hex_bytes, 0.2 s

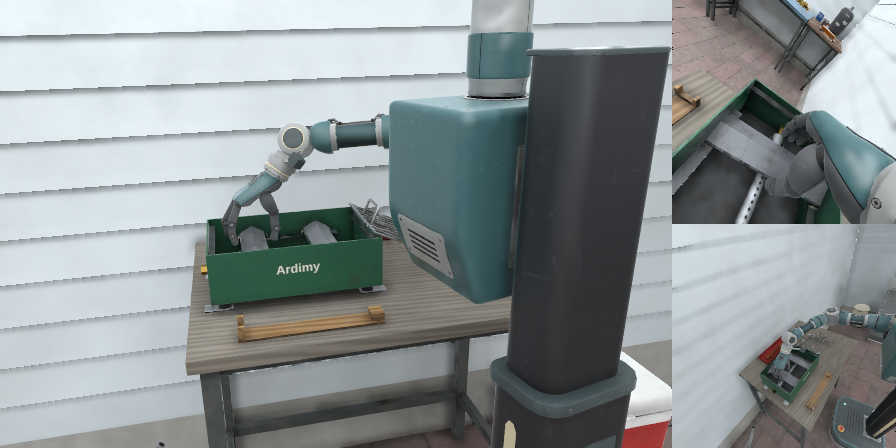R -184 387 1069, 1 100 -6, -97 -1 -24, 68, tips 15 5 124, 21 88 125, 4 88 126, -12 89 122, -27 90 109. Base. Camera 1284, -1 32 95, 100 3 0

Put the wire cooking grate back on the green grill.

8196F96DE7927D485D3108007BD8008018378018008398007FF8378008018307F4800800800
